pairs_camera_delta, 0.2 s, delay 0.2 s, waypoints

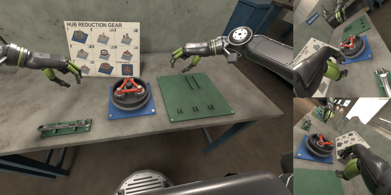R 145 -138 532, -40 50 77, -88 -45 -16, 45, tips 15 17 125, 24 77 125, 7 77 125, -10 40 66, -21 39 59. L -288 -60 457, 15 57 81, -86 48 -17, 26, tips 15 -27 124, 23 -67 126, 6 -67 125, -10 -40 66, -21 -39 59. Base. Head -9 50. Camera 484, 0 -64 -77

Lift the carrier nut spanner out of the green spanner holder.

R: position x=+0 y=+0 z=+1 rotation rx=-0.3 ry=+0.3 rz=+0.3 grip=+1 thumb thumb_x=+1 thumb_y=+0 thumb_z=+0 index index_x=+0 index_y=+1 index_z=+0 middle middle_x=+0 middle_y=+0 middle_z=+0 ring ring_x=+0 ring_y=+0 ring_z=-1 little little_x=+0 little_y=+0 little_z=+0 | L: position x=+0 y=+0 z=+1 rotation rx=-0.1 ry=+0.7 rz=+0.0 grip=-1 thumb thumb_x=+0 thumb_y=+0 thumb_z=+0 index index_x=+0 index_y=+0 index_z=+0 middle middle_x=+0 middle_y=+0 middle_z=+1 ring ring_x=+0 ring_y=+0 ring_z=-1 little little_x=+0 little_y=+0 little_z=+0 | base forward=-31 left=-85 turn_left=+0.0
